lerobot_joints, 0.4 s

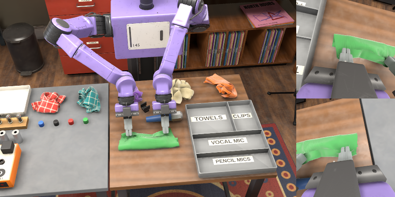R joints 125 30 47 112 -95 -59 106, 557 -119 39, 59 0 -81, 0 -100 0, 2. L joints 144 -14 26 103 -66 -24 100, 559 34 39, 59 0 -81, 1 -100 0, 1. Torso joints 616. Base. Camera 1461 -80 1177, -69 4 -72, 8 100 -2
{"right_j1.pos": 124.6, "right_j2.pos": 30.0, "right_j3.pos": 46.9, "right_j4.pos": 112.4, "right_j5.pos": -94.5, "right_j6.pos": -59.1, "right_j7.pos": 105.6, "right_grip.pos": 2, "left_j1.pos": 144.5, "left_j2.pos": -14.2, "left_j3.pos": 25.8, "left_j4.pos": 103.3, "left_j5.pos": -66.2, "left_j6.pos": -24.2, "left_j7.pos": 99.7, "left_grip.pos": 1, "t1.pos": 616.3, "forward.pos": 0.0, "left.pos": 0.0, "turn_left.pos": 0.0}

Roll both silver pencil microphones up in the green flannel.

{"right_j1.pos": 124.7, "right_j2.pos": 30.1, "right_j3.pos": 46.8, "right_j4.pos": 112.6, "right_j5.pos": -94.8, "right_j6.pos": -59.1, "right_j7.pos": 105.9, "right_grip.pos": 21, "left_j1.pos": 144.6, "left_j2.pos": -14.3, "left_j3.pos": 26.0, "left_j4.pos": 103.3, "left_j5.pos": -66.0, "left_j6.pos": -24.3, "left_j7.pos": 99.6, "left_grip.pos": 21, "t1.pos": 616.3, "forward.pos": 0.1, "left.pos": 0.0, "turn_left.pos": 0.0}
